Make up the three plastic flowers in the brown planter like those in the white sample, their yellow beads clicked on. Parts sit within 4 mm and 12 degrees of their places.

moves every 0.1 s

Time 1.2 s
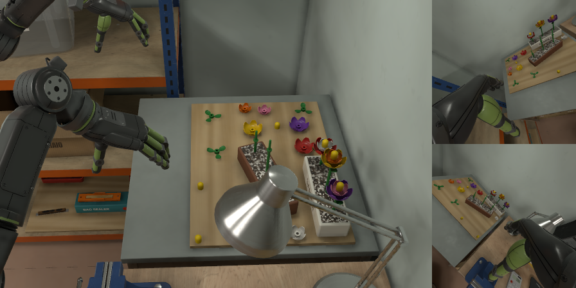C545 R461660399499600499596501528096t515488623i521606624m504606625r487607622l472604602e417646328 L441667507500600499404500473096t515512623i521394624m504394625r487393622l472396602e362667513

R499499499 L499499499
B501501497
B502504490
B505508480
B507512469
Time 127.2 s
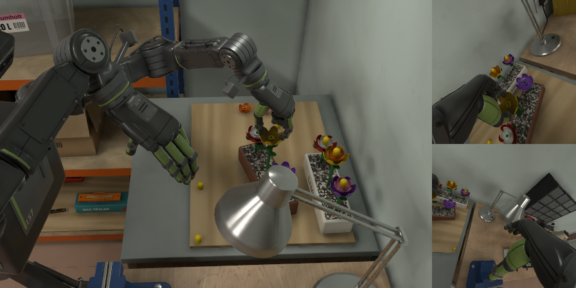C545 R477651392500600500593500462096t515488623i521606624m504606625r487607622l472604602e422622334 L534698460498600501406498535022t515480624i515430625m507457567r490459560l479460554e463683514

L499505499
L499505499e498499503
L498504499e498499503
L498504499
L499505499
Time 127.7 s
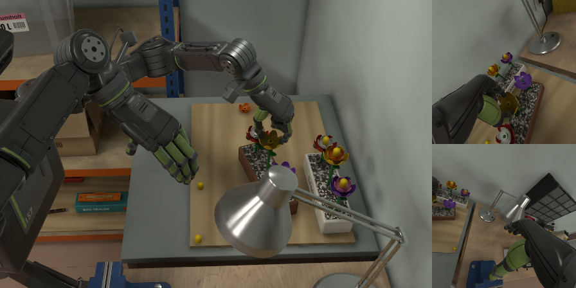C545 R477651392500600500593500462096t515488623i521606624m504606625r487607622l472604602e422621334 L534701460498600501406498535022t515480624i515430625m507457567r490459560l479460554e462683515

L499504500
L499504500
L498504499
L498504499
L499503499
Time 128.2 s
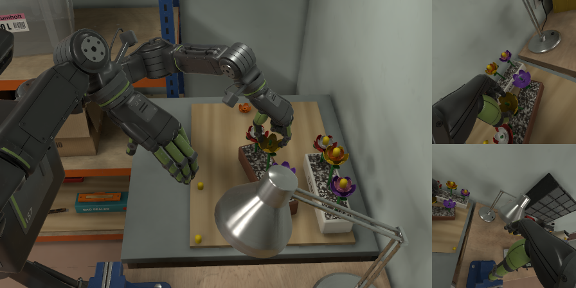C545 R477651392500600500593500462096t515488623i521606624m504606625r487607622l472604602e422622334 L534704460498600501406498535022t515480624i515430625m507457567r490459560l479460554e462685516

L499501499
L499499499
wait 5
Lt500496499m500499499r500499499l500500499
Lt500499499i501500500m500500502r500500501l500500501
Lt500503500i500494501m500500505r500502503l500500503
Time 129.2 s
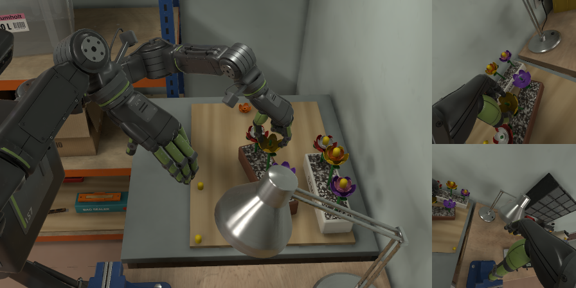C545 R477651392500600500593500462096t515488623i521606624m504606625r487607622l472604602e422622334 L534704460498600501406498535022t515480624i515430625m507456567r490459559l478460554e462685516

Lt500505500i500491500m500500506r500501507
Lt500506500i499491500m500500505l500500503
L499499499t500505500i500493500
Lt500502500i500498500
Ll500501501
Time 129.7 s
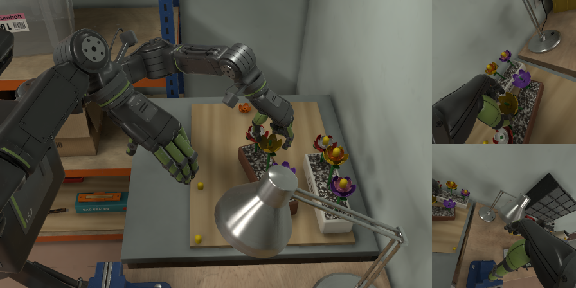C545 R477651392500600500593500462096t515488623i521606624m504606625r487607622l472604602e422622334 L535704460498600501406498535033t515486624i515419625m507457574r490460566l478460558e462685516

L498497499t500499500i500501500
L498494499i500501500
L499491499l501500501
L499488499
L499487499
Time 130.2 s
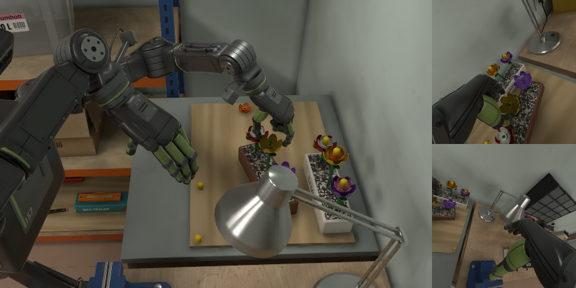C545 R477651392500600500593500462096t515488623i521606624m504606625r487607622l472604602e422622334 L534701460498600501406498535032t515485624i515420625m507457574r490460566l479461560e462684515

L499489499
L499492499
L498495499
hold
hold
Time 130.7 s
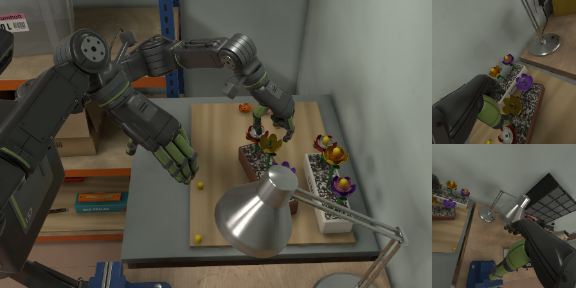C545 R477651392500600500593500462096t515488623i521606624m504606625r487607622l472604602e422622334 L534698460498600501406498535032t515485624i515420625m507457574r490460566l479461560e462682514

L499499500
Lt500502501i500498501m500500502
Lt500508502i502490502m499498516
Lt500517501i505482501m498480539
Lt500522498i506479498m499457545
Lt500518497i506485497m501444531
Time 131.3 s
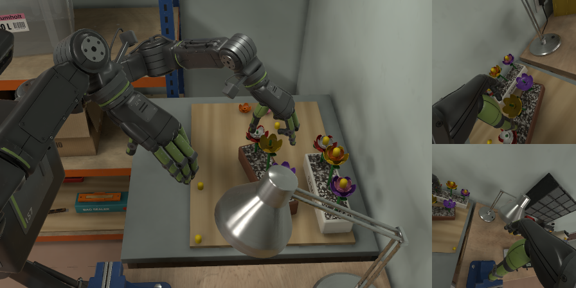C545 R477651392500600500593500462096t515488623i521606624m504606625r487607622l472604602e422622334 L534698460498600501406498535078t515506625i521399626m505426621r490460566l479461560e462682514

Lt500510498m502457511
Li502498499m501478500
hold
hold
Lm500499500
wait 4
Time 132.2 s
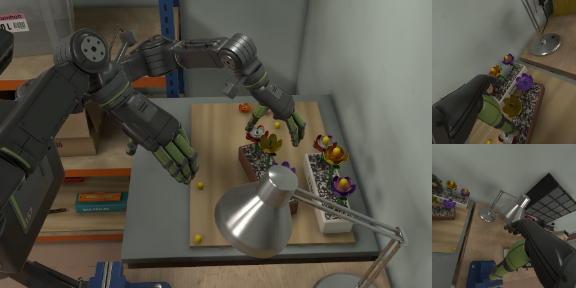C545 R477651392500600500593500462096t515488623i521606624m504606625r487607622l472604602e422622334 L534698460498600501406498535096t515512623i523394624m506393625r490460566l479461560e462682514

L499500505t500497501i500503501m500504500
L500502512500498500500t500494501i500506501m500505500
L500505523500496500500m500505500
L501507533500495499500t500495501i500504501m500501500r500500499
L502509542500493499500t500493502i500504501m500503501r500500497l500500498
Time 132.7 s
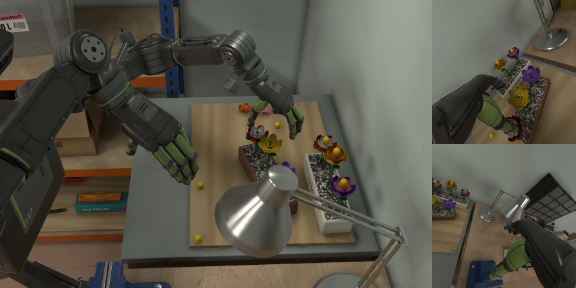C545 R477651392500600500593500462096t515488623i521606624m504606625r487607622l472604602e422622334 L535701470498600501405498530091t515506624i523401625m506398625r490460566l479461560e459684519

L502511547500491500500t500495500i500506500m500506500r499500500l500501500
L502512548500490500500t500498500i500504500m500505500r500500501
L502513548500489499500t500495499i500503500m500504500l500500501e482502519
L502512547500488499500t500498499i500504500m500505500
L502513548501488499500t500493500m500510500
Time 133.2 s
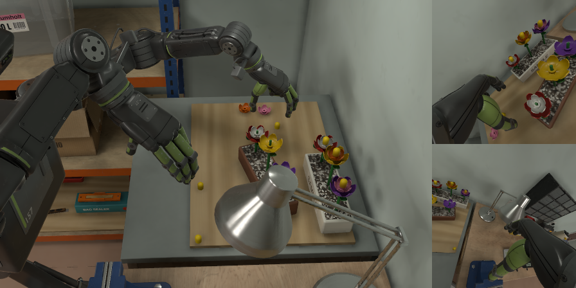C545 R477651392500600500593500462096t515488623i521606624m504606625r487607622l472604602e422622334 L537708496499600499401499512076t515498625i523408626m506406625r490460566l479461560e450686529

L502515547501488499500t500497500i501503500m500505500
L502515547500488499500t500496500i501504500m500505500
L502516547500488500500t500497500i500504500m500505500
L502517545500489500500t500492500i500509500
L502520542501491499500t500497500i500504500m500505500
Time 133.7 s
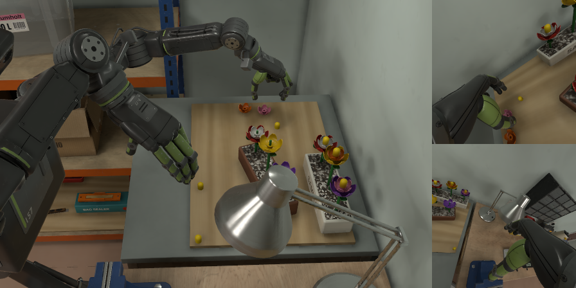C545 R477651393500600500593500462096t515488623i521606624m504606625r487607622l472604602e422622334 L538717521499600499401499490060t515491625i524415626m506416625r490460566l479461560e443689534

L501524540501492499500t500497500i500504500m500505500
L500526528500495500500t500497500i500503500
L499525515500497500500
L499520505m500502500
L499512501t500495499i500503499m500503499r500500497l500500498
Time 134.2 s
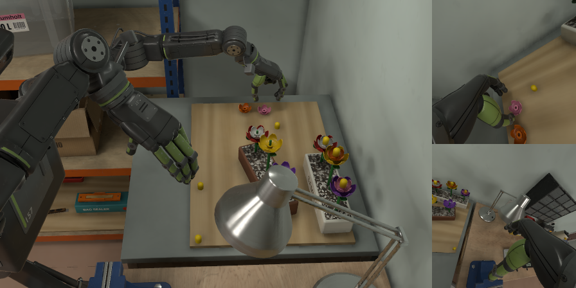C545 R477651393500600500593500462096t515488623i521606624m504606625r487607622l472604602e422622333 L539730535500600499402500481051t515486625i524421626m506421625r490460566l479461560e441693536

L499505499t500499500i500500499m501500500r499500500l501500500
Li500499500m500499500r500500501
Ll500500501
Lm500499500
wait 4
L499498498
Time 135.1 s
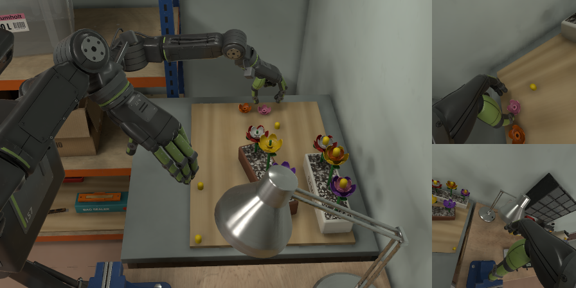C545 R477651392500600500593500462096t515488623i521606624m504606625r487607622l472604602e422622334 L539732535500600500402500481050t515486625i524420625m506421625r490460566l479461560e440693536

hold
hold
hold
L498504499
L498509500
L497513500e496500502
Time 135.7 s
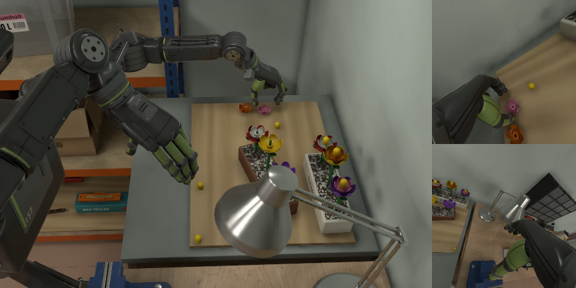C545 R477651392500600500593500462096t515488623i521606624m504606625r487607622l472604602e422622334 L539734534500600500402500481050t515486625i524420625m506421625r490460566l479461560e440694536

L497515500
L498511500501500499500
L499507499
hold
hold
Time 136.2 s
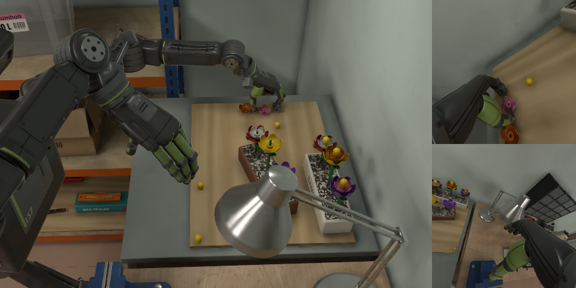C545 R477651392500600500593500462096t515488623i521606624m504606625r487607622l472604602e422622334 L539740535500600500402501481050t515486625i524420625m506421625r490460566l479461560e439695537

hold
Lt500488500i500512500m500512500
hold
Lt500488500i500513500m500512500
Lt500488500i500513500m500512500
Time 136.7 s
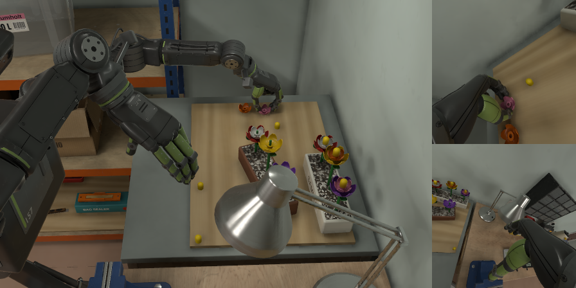C545 R477651392500600500593500462096t515488623i521606624m504606625r487607622l472604602e422622334 L539740535501600500402501481025t515474625i524434626m506434626r490460566l479461560e439695537

Li500501500m500503500
Lt501496498i499500499m500500499r500500499l500500499
Lt501496497i499501498r500500497l501500497
Lt501498498i499502499
Lt501498499r500500497l501500497
Lr500500497l500499498
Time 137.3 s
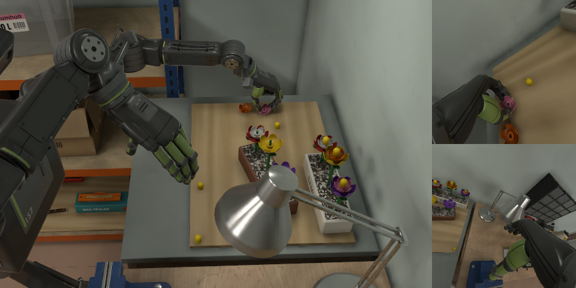C545 R477651392500600500593500462096t515488623i521606624m504606625r487607622l472604602e422622334 L539740535500600500402501481023t514473624i524433625m506435625r490460563l479461557e439695537

hold
Lr499499499
hold
L499497499
L499494499
L499487499
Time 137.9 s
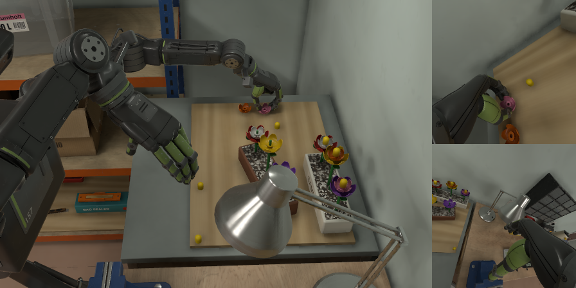C545 R477651392500600500593500462096t515488623i521606624m504606625r487607622l472604602e422622334 L539739535501600500402501481023t515473624i524433625m506435625r490459561l479460555e439694537

L499478498
L499470492500501501500
L500463483500502501500
L501461472500504502500
L501463464500506502500
